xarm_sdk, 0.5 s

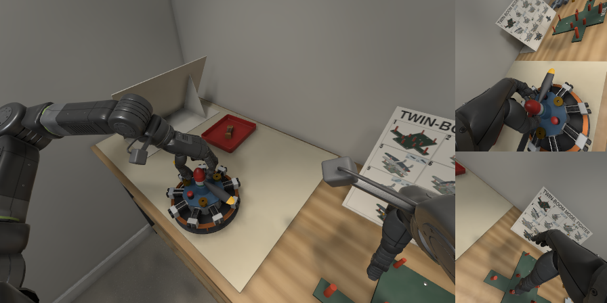R 527 -231 1074, 0 0 -100, 100 0 0, 96, tips 15 -12 123, 21 106 124, 4 106 125, -13 107 122, -28 104 102. L 476 162 985, 0 1 -100, -78 62 0, 37, tips 15 -20 124, 24 -72 125, 6 -73 125, -10 -40 60, -21 -39 55. Base. Camera 282 -162 1398, 51 53 -68, 67 -74 -8
right.set_servo_cartesian([526.8, -230.9, 1073.8, -179.9, 0.0, 90.0])
right.set_gripper_position(850)
right.move_thumb(14.9, -12.0, 123.1)
right.move_index(21.1, 105.6, 124.2)
right.move_middle(3.9, 106.3, 125.3)
right.move_ring(-12.5, 106.7, 121.6)
right.move_little(-28.1, 104.4, 102.2)
left.set_servo_cartesian([476.4, 162.3, 984.6, 179.8, 0.3, -128.6])
left.set_gripper_position(329)
left.move_thumb(14.7, -20.4, 124.2)
left.move_index(23.9, -72.4, 125.4)
left.move_middle(6.3, -72.7, 125.3)
left.move_ring(-9.9, -40.3, 60.5)
left.move_little(-21.3, -39.1, 55.1)
base.move(0.0, 0.0, 0.0)

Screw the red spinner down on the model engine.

right.set_servo_cartesian([527.8, -231.1, 1073.7, -179.9, 0.0, 90.0])
left.set_servo_cartesian([477.9, 161.8, 985.5, 179.7, 0.0, -69.3])
left.set_gripper_position(334)
left.move_thumb(14.7, -19.6, 124.3)
left.move_index(23.9, -72.3, 125.3)
left.move_middle(6.2, -72.9, 125.3)
left.move_ring(-9.9, -40.8, 64.7)
left.move_little(-21.5, -39.1, 58.7)
